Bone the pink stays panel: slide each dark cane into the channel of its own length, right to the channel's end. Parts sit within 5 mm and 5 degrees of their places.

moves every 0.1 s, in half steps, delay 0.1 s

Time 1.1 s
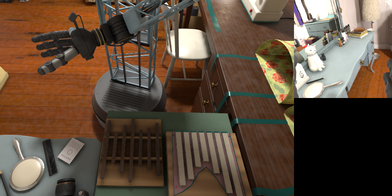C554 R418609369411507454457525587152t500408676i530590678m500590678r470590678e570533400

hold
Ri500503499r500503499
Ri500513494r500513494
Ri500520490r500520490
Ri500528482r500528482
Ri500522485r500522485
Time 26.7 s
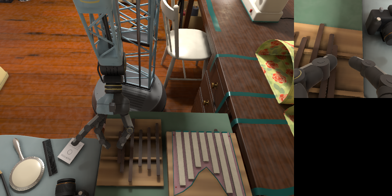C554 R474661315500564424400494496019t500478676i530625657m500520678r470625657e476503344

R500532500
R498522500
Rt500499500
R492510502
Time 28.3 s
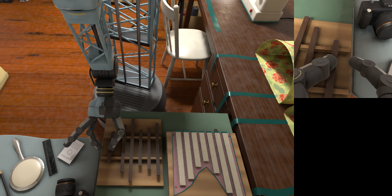C554 R467666316499564423400496497020t500477676i530625657m500520678r470625657e470508344

R513524501
R504518499
R500508500t500499500
hold
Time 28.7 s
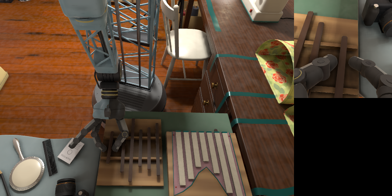C554 R469670316499564423400495497019t500478676i530625657m500520678r470625657e472512343

Rt500499500
hold
Rt500501500m500498500
Rt500505500m500494500
hold
R498502500t500505500m500494500
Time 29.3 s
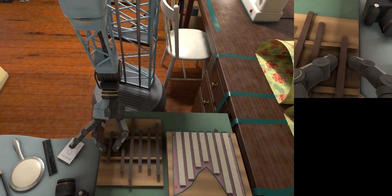C554 R470670316499564423400496497018t500478676i530625657m500519678r470625657e472512343

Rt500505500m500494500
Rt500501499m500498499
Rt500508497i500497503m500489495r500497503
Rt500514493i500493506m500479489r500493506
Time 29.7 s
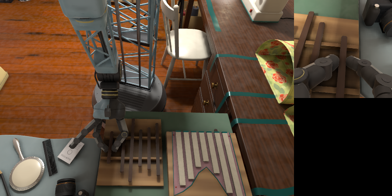C554 R470670316500564423400496497009t500482676i530625657m500514679r470625657e472512343

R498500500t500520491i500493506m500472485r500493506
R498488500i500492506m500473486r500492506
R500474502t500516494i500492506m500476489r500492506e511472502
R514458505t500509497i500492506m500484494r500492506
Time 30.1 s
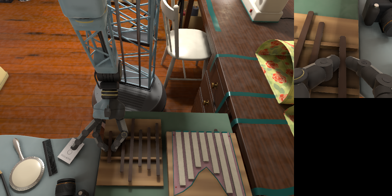C554 R469670316499564423400495497006t500483675i530619662m500512677r470619662e472512343

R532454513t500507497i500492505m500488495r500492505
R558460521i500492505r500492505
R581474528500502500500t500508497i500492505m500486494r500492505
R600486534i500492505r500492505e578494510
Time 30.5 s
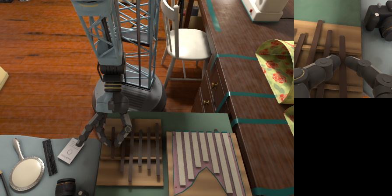C554 R475661318499564423400495497007t500483675i530608670m500513678r470608670e476504344

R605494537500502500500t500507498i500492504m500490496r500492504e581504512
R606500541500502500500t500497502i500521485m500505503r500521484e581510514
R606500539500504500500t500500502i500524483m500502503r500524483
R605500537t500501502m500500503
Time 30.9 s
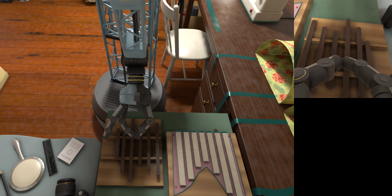C554 R495660326498564424400495499000t500487674i530603672m500507676r470603672e491504346

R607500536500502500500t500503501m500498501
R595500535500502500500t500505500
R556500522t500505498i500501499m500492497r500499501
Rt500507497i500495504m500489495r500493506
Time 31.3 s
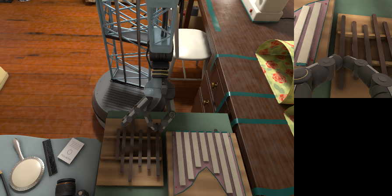C554 R514660332497564424400495500000t500487676i530623659m500508679r470625657e505505350

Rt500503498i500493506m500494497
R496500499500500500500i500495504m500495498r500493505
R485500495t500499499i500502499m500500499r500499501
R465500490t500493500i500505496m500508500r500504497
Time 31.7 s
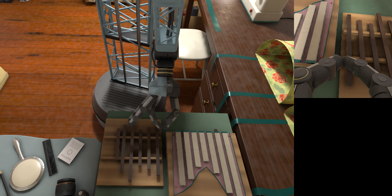C554 R518660334496564424400495501000t500488676i530616665m500507678r470618663e507506350

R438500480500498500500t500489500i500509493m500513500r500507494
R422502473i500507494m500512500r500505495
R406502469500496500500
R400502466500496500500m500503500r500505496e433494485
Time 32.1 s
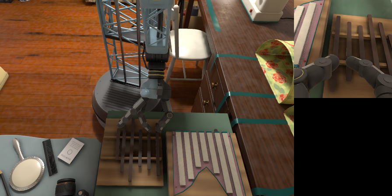C554 R508660330496564423400495500014t500480676i530622659m500517678r470621660e499505348

R393502466500496500500t500499500r500505496e429492486
R395502465500496500500e427496488
R402502468500496500500e430494490
R413500471e439496494
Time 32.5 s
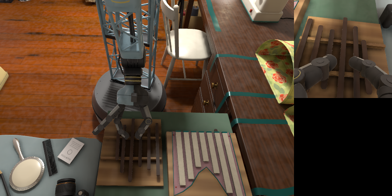C554 R490660324498564423400495498020t500477676i530624657m500520678r470623659e485504345

R433500479500498500500e454498496
R453500484e467498498
R473500490e485500499
Re492500500
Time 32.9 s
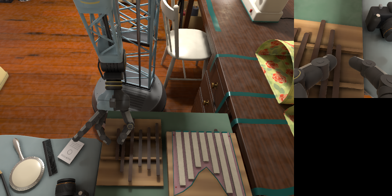C554 R474661319500564423400495495020t500477676i530624657m500520678r470625657e475503344

R500500500
hold
hold
R502514501500502500500
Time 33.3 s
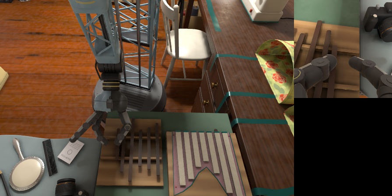C554 R472661318500564423400495496020t500477676i530624657m500520678r470625657e474503344

R503528503
R501534504
R499526502
R498514500e504514499
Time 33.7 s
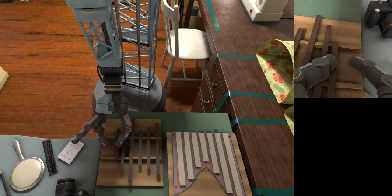C554 R472666319499564423400495496020t500477676i530624657m500520678r470625657e474508344

R498504499e502504500
R484502500e492504500
R467502500e485502499
R457502500
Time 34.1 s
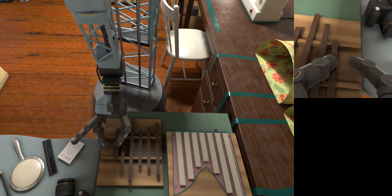C554 R472666319500564423400495496020t500477676i530624657m500520678r470625657e473509344

R457502502
R471502501t500501500
R488502501
R504496501
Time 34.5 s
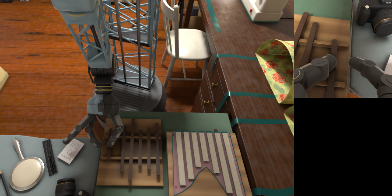C554 R464666319500564423400495496020t500477676i530624657m500520678r470625657e469510344

R515494501
R521502501
R521516503
R517524502
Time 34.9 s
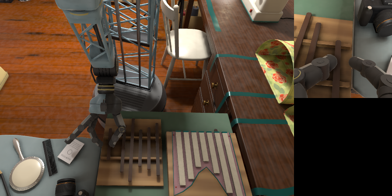C554 R467666319499564423400495496020t500477676i530624657m500520678r470625657e470509344

R509522502
R502512501
R500504500
hold
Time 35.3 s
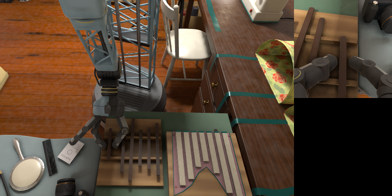C554 R469670319499564423400495496019t500478676i530624657m500520678r470625657e472513343

hold
Rt500503500m500497500
Rt500504500m500495500
hold
Rt500504500m500495500
Rt500504500m500495500
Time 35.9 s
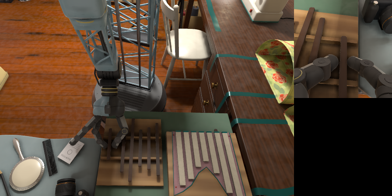C554 R469670319500564423400495496013t500480676i530624657m500517678r470625657e472513343

Rt500504500m500495500
Rt500503499m500496498
Rt500509496i500497502m500485493r500497503
Rt500516492i500493506m500476487r500493506
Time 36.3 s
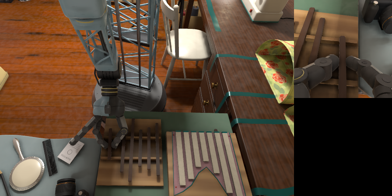C554 R469670319500564423400495496009t500482676i530624657m500514679r470625657e472513343

Rt500518492i500492507m500473486r500493506
R498494500t500518492i500492506r500492506
R498480500t500512495i500492506m500481491r500492506
R507464503t500510496i500492506m500483493r500492506e509464502
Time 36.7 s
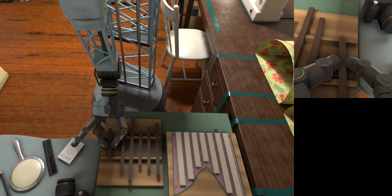C554 R469670319499564423400495496006t500483675i530618663m500512677r470619662e471513343

R522454507t500507498i500492505m500488496r500492505e519454504
R547456516500502500500i500492505r500492505e538458505
R571466522i500496502m500488495r500492505e551470506
R591480530500502500500t500509497i500495503m500486494r500492505e563486508
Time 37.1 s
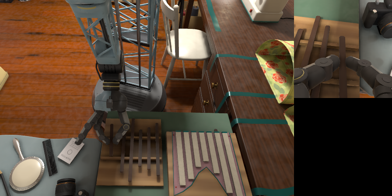C554 R473662321499564423400495497007t500483675i530606671m500513678r470608670e475505344

R600492534500504500500i500495503r500493504e574498509
R607498534t500508497i500495503m500488495r500496502
R609500534500504500500
R607500534500504500500r500498500
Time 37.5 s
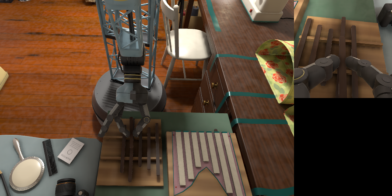C554 R492659327497564424400495499007t500483676i530601674m500513678r470600675e489504346

R607500534500504500500r500498501e578506518
R607500534500504500500
R609500534500504500500r500497501
R605500535500504500500
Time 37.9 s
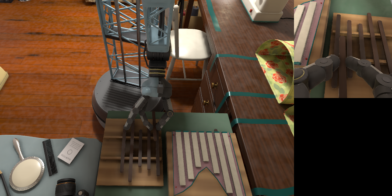C554 R514659333495564424400495502007t500483676i530600674m500513678r470598675e504505349

R605500535500504500500
R607500534
R607500534502502500500e567506529
R598498532502502500500
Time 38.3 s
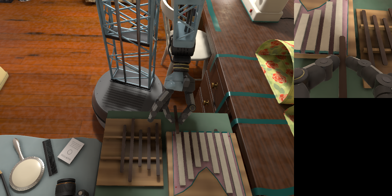C554 R535659340493564424400494505007t500483676i530600674m500513678r470595676e517508354

R587498529
R569500523
R553500516
R534500513500500498500
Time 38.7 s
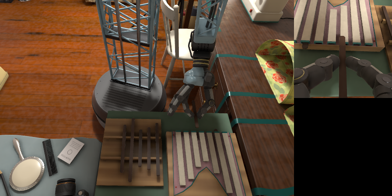C554 R551659345492565424400494506007t500483676i530600674m500513678r470595676e528509359

R516500507
R502500501
hold
hold
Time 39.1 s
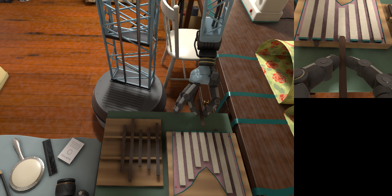C554 R558660347492565424400495506007t500483676i530600674m500513678r470595676e531510361

hold
R498516500
R498532500
R498542500
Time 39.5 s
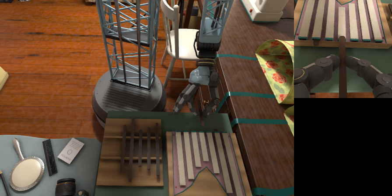C554 R557660347492565424400495506007t500483676i530600674m500513678r470595676e531511361

R500538498500502500500
R498524499
R499510494
R498500492
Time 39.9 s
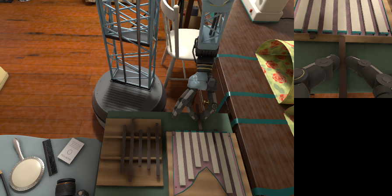C554 R557668347492565424400495507007t500483676i530600674m500513678r470595676e531518361

R499500488
R501498485
R500498482
R498498476
